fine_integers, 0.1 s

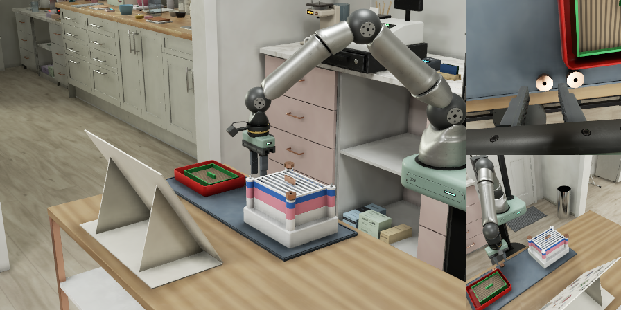R 553 -260 60, 0 0 -100, -5 -100 0, 38. Base. Camera 1654 1273 771, -52 -79 -33, -83 56 -2
55258,-26024,5961,31405,-709,12,3804,0,0,0

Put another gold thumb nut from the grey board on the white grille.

55202,-26215,5161,31399,-233,20,3803,-1,14,0
